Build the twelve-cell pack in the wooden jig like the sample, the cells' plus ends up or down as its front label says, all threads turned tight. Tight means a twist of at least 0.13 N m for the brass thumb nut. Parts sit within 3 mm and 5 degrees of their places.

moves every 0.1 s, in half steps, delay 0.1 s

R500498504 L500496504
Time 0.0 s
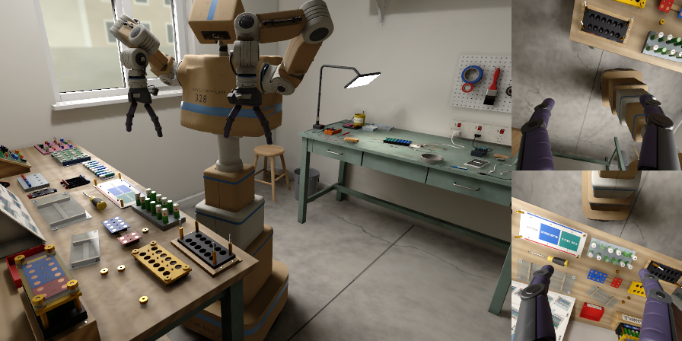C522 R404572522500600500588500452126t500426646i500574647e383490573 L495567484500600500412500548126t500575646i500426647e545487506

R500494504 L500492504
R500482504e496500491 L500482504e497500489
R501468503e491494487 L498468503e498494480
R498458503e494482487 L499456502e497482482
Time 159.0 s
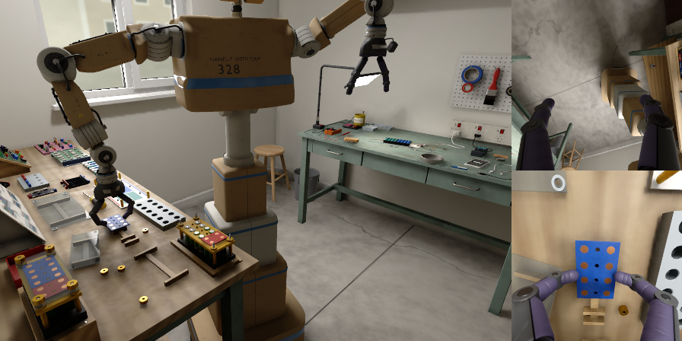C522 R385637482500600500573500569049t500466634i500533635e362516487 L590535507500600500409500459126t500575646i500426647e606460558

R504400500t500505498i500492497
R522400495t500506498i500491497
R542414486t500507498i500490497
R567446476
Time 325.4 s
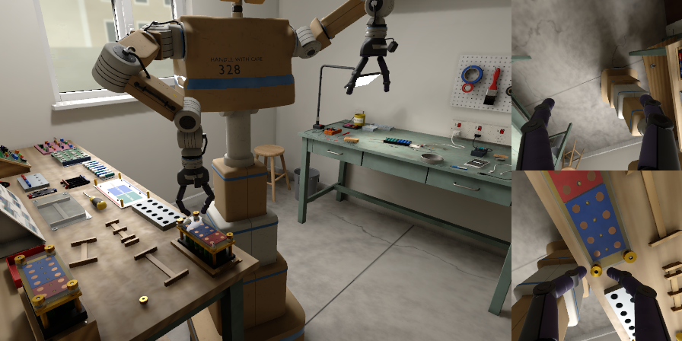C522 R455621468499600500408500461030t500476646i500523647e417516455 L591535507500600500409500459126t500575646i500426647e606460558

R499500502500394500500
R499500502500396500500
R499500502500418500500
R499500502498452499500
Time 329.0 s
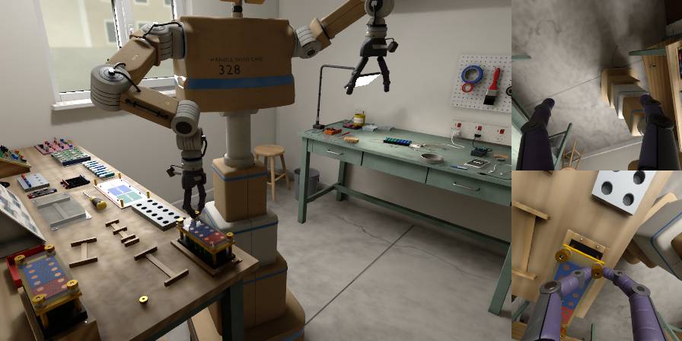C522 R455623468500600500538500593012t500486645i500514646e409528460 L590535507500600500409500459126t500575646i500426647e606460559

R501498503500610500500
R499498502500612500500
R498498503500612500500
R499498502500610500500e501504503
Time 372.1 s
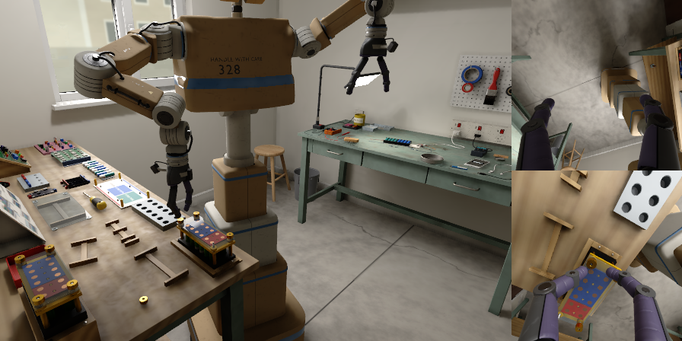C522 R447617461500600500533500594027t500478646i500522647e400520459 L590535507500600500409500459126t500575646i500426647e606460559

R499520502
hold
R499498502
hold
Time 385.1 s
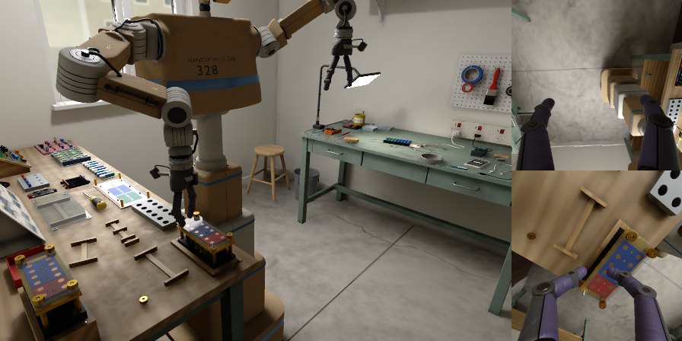C522 R454611439500600500520500598029t500477645i500523646e410517426 L574535538500600500428500430126t500575646i500426647e572460591

R459502418500436500500
R457502410500428500500
R459502408498426499500
R455502406498424499500
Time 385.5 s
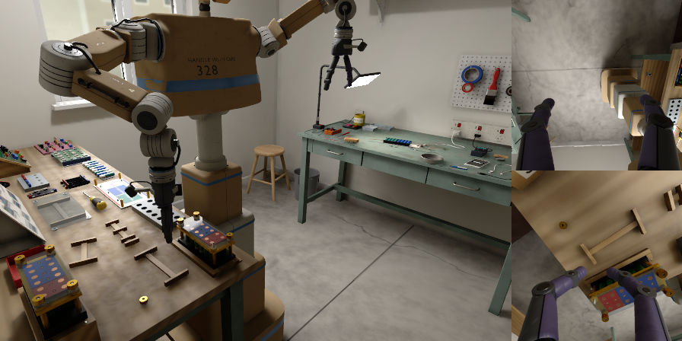C522 R446613421500600500473500596029t500477645i500523646e402514426 L574535538500600500428500430126t500575646i500426647e572460591

R459502411498428499500
R462510417498430499500
R467520432498438499500
R479536458497462501500
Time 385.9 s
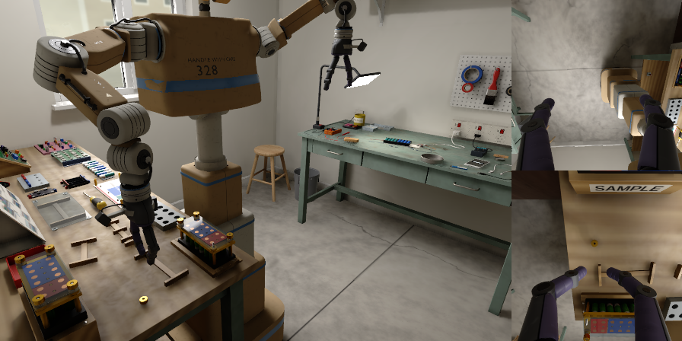C522 R437615402501600501429500570029t500477645i500523646e400512426 L574535538500600500428500430126t500575646i500426647e572460591

R490550482
R498558496
R501558503
R501550503
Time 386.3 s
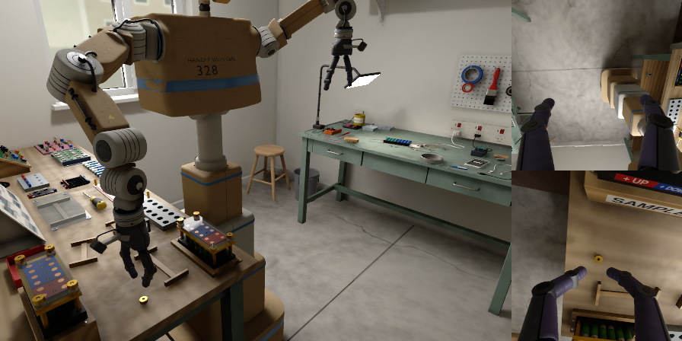C522 R435627398500600500422500562029t500477645i500523646e406518427 L574535538500600500428500430126t500575646i500426647e572460591

R501540503
R500520504
R500504504
hold
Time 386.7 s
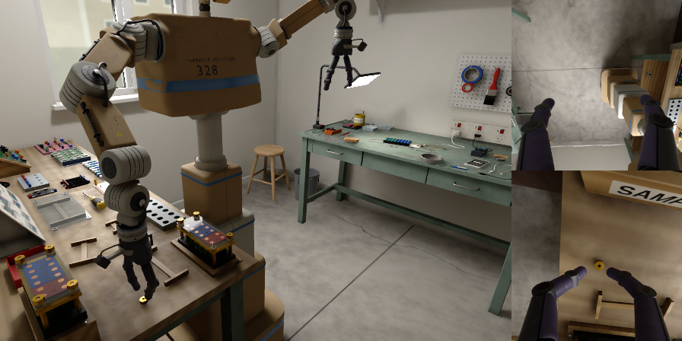C522 R435634398500600500422500562029t500477645i500523646e410525428 L574535538500600500428500430126t500575646i500426647e572460591

hold
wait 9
R497512508
R495526511
R496528510
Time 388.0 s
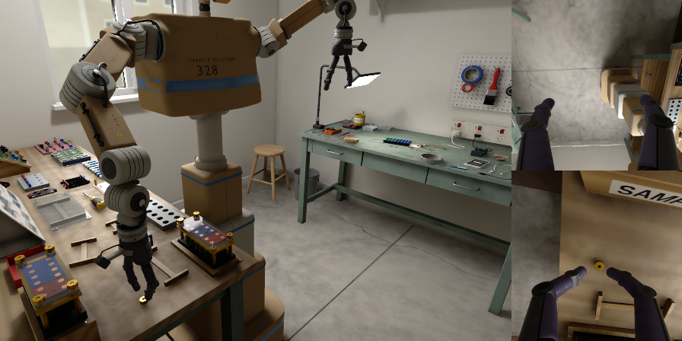C522 R435636398500600500422500562029t500477645i500523646e410526429 L574535538500600500428500430126t500575646i500426647e572460591

R499524506
R500512504
R500502504
R499498502
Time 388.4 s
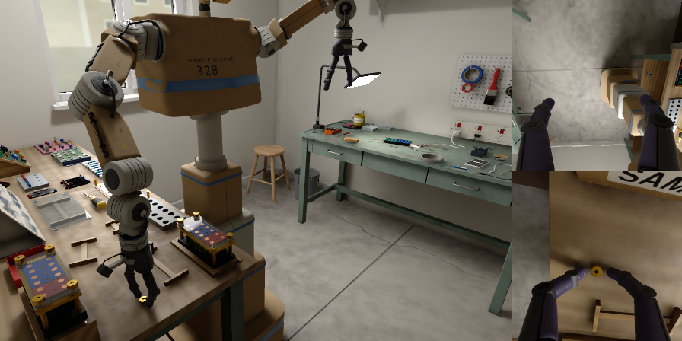C522 R435641399500600500422500562029t500477645i500523646e413530431 L574535538500600500428500430126t500575646i500426647e572460591

hold
hold
hold
R499496502500498500500t500504500i500496500
R497496501
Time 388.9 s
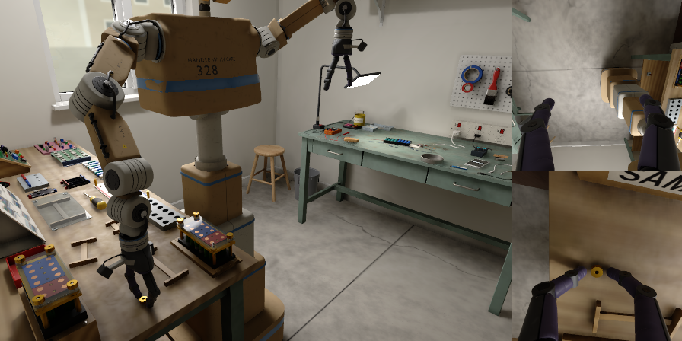C522 R435641399500600500422500562029t500477645i500522646e413530431 L574535538500600500428500430126t500575646i500426647e572460591

Ri500496500
Rt500504500i500496500
R498496503500502500500i500496500
Rt500504500i500496500
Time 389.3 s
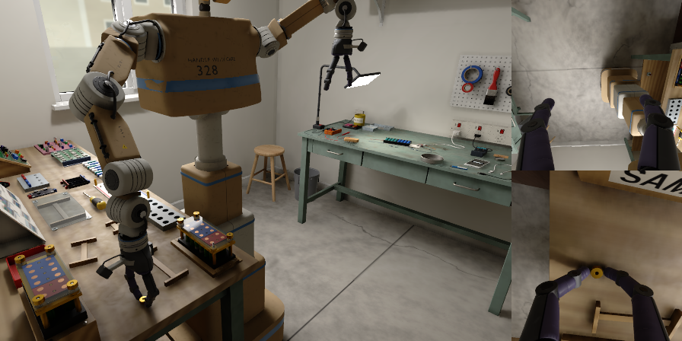C522 R435641399500600500421500562019t500482645i500518646e413530431 L574535538500600500428500430126t500575646i500426647e572460591

Rt500504500i500496500
R501492503i500496500
R501474503t500500499i500498499
R500450504t500503499i500493497
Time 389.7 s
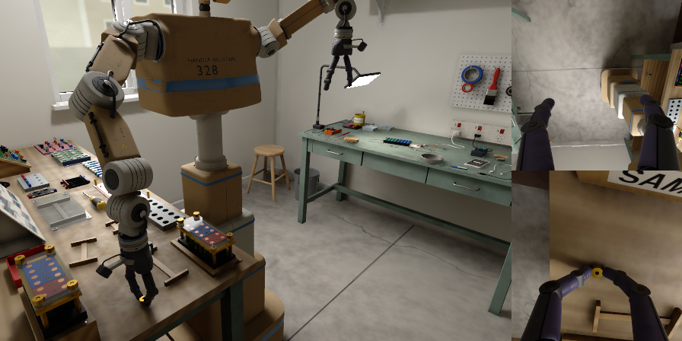C522 R435641399500600500422500562014t500485646i500515647e413530431 L574535538500600500428500430126t500575646i500426647e572460591

R500420504t500506497i500488495e466438479
R500400504t500508497i500488495e463428479
R505396508500496500500t500508497
R512406515502486501500i500489496
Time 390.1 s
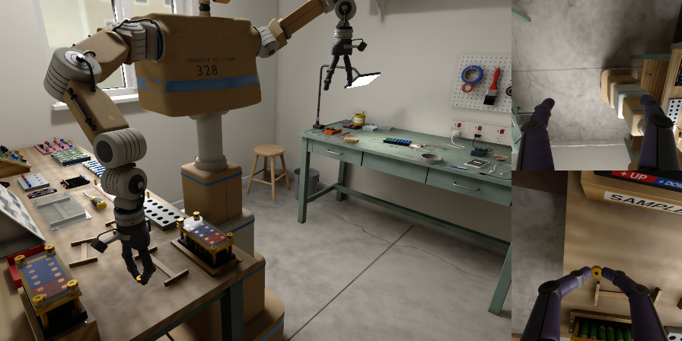C522 R435623399500600499422501562012t500485645i500513646e405518427 L574535538500600500428500430126t500575646i500426647e572460591

R527436524502456501500
R540472534502428501500
R552488542502414501500
R553494543500412500500
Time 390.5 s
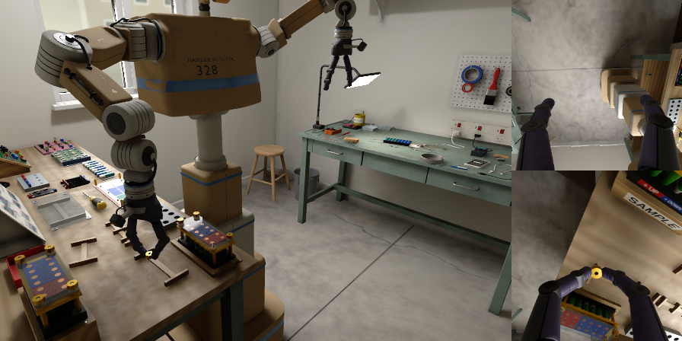C522 R442613405500600500404500528012t500485645i500514646e403510425 L574535538500600500428500430126t500575646i500426647e572460591

R552498545500412500500 L500498504
R552498545500412500500
R552496545500414500500
R552496545501414498500e558490501
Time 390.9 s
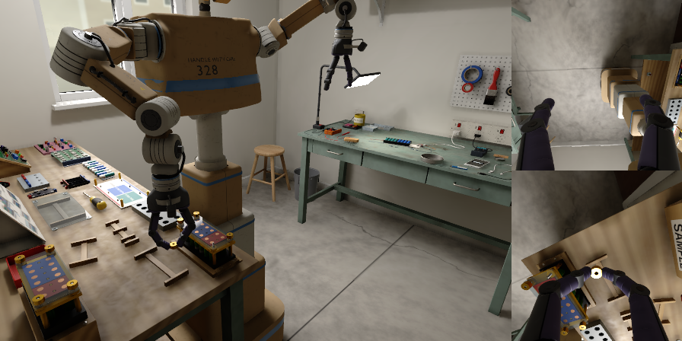C522 R453613414500600500407500463012t500485645i500514646e411508425 L574535538500600500428500430126t500575646i500426647e572460591

R552496545501412498500
R551496543500414500500
R551498543500414500500
R550498541500416500500
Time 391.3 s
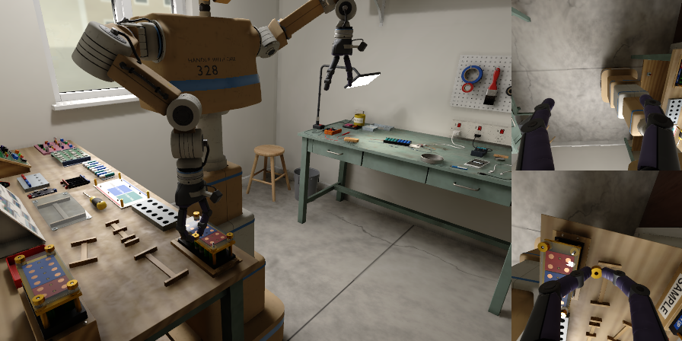C522 R465612423500600500449500414012t500485645i500514646e423506426 L574535538500600500428500430126t500575646i500426647e572460591

R539502532500430500500
R526510523500450500500
R512522515501472498500
R506528509
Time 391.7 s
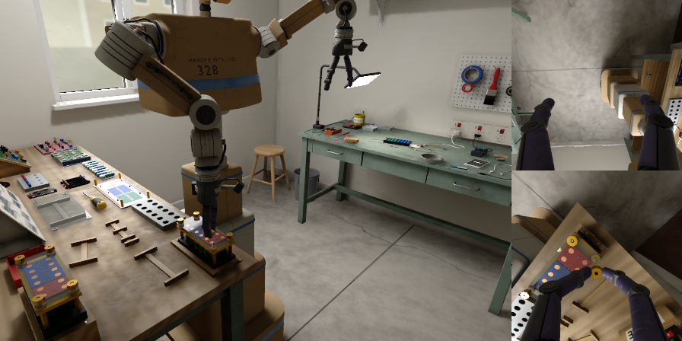C522 R472614429500600500491500400012t500485645i500514646e433506428 L575535538500600500428500430126t500575646i500426647e572460591

R501518503
hold
hold
hold
hold
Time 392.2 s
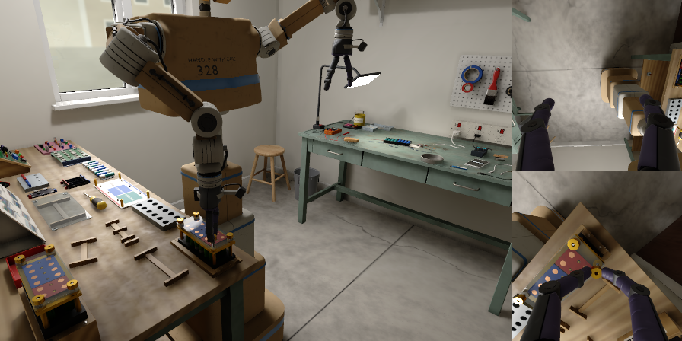C522 R474618429501600501495501400012t500485645i500514646e435509429 L574535538500600500428500430126t500575646i500426647e572460591

hold
R497498501
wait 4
R497498501499500502500
hold
hold
hold
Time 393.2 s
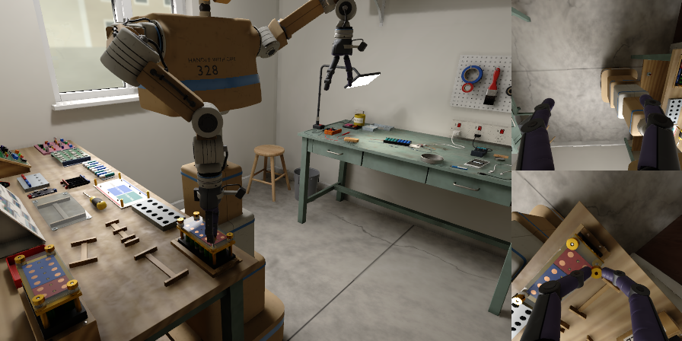C522 R473618429500600500495500400012t500485645i500514646e435509429 L574535538500600500428500430126t500575646i500426647e572460591

R499500502
R500504500
R500506500
R499506502
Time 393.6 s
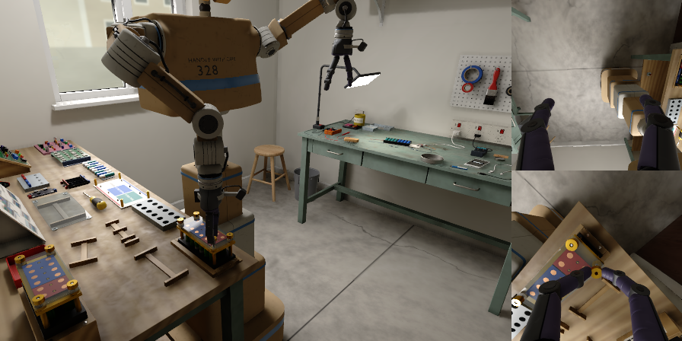C522 R474619429500600500495500400012t500485645i500514646e436509429 L574535538500600500428500430126t500575646i500426647e572460591

R497508501
R497508501
R499504502
R499500502
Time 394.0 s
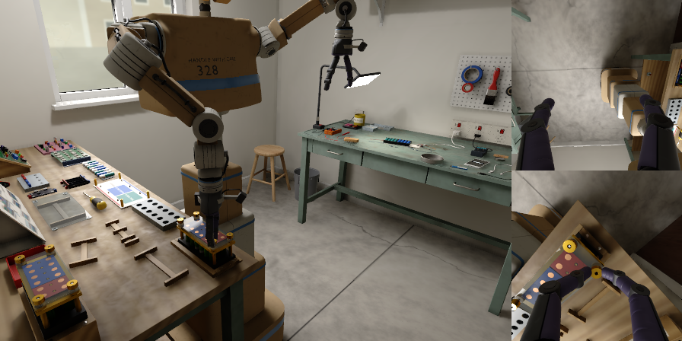C522 R474621429500600500495500400012t500485645i500514646e436511430 L574535538500600500428500430126t500575646i500426647e572460591

hold
hold
R499496502498546499500
R497496501498592499500
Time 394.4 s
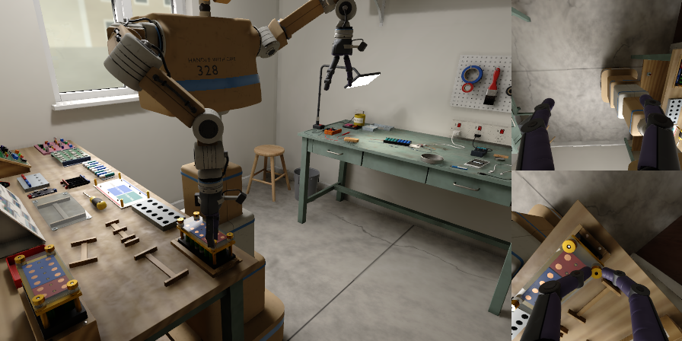C522 R474622429500600500491500400012t500485645i500514646e436511430 L574535538500600500428500430126t500575646i500426647e572460591

R497498501501608498500
R497498501501608498500
R497496501500610500500
R497496501500612500500
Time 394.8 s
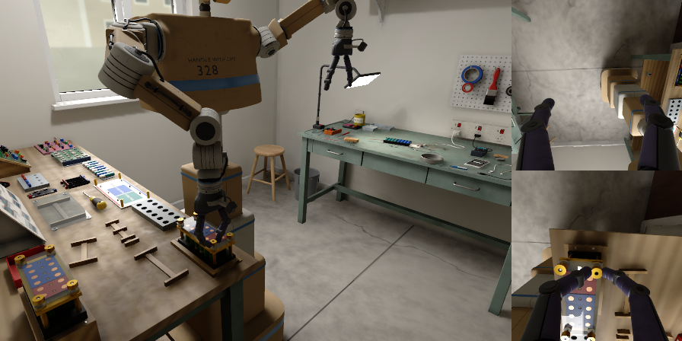C522 R473622429500600500422500437012t500485645i500514646e432515429 L574535538500600500428500430126t500575646i500426647e572460591

R497498501500610500500
R496498502500610500500
R496498502500610500500
R496498502500610500500
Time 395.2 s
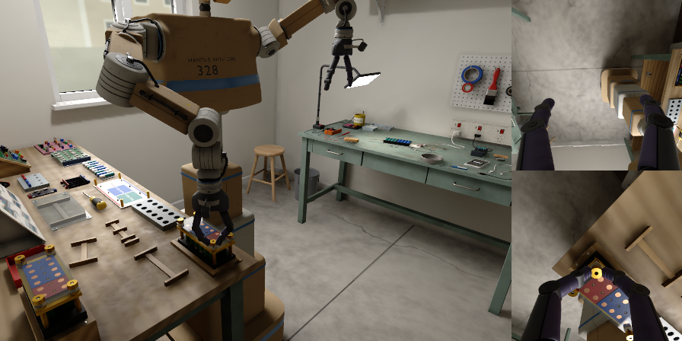C522 R473622429500600500401500515012t500485645i500514646e429520430 L574535538500600500428500430126t500575646i500426647e572460591

R496496502500610500500e498514503
R496498502500608500500
R498498503500610500500
R498498503500610500500
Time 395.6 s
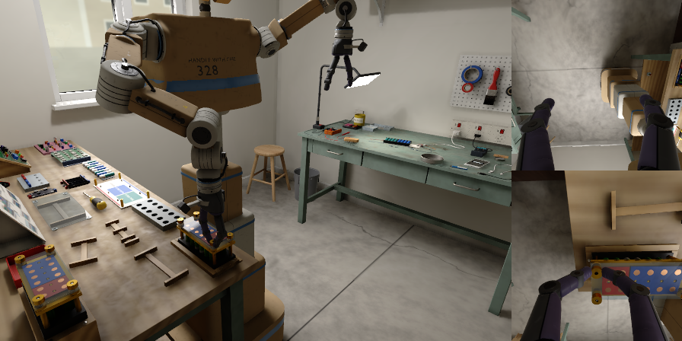C522 R473622429500600500435500576012t500485645i500514646e427524430 L575535538500600500428500430126t500575646i500426647e572460591

R498498503500610500500
R498496503500612500500
R498496503500610500500
R498498503500610500500
